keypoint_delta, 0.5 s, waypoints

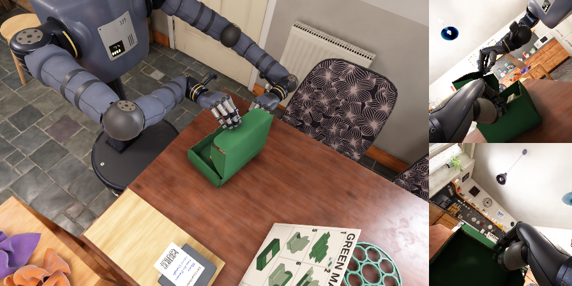R 105 645 492, 60 49 -63, 33 -87 -36, 7, tips 15 32 125, 22 54 127, 4 55 125, -12 52 122, -28 54 110. L 174 780 609, -50 70 -52, 50 72 49, 0, tips 15 -42 124, 21 -52 126, 3 -56 126, -13 -47 122, -27 -49 109. Base. Camera 1612, 5 84 54, 100 -6 0

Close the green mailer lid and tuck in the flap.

R499509504481537518504498495t500488499i499519497m500518499r500517500l499519499 L500510497499502504499502503t501496499i500506498m501505499r500500500l500500500 B500500500
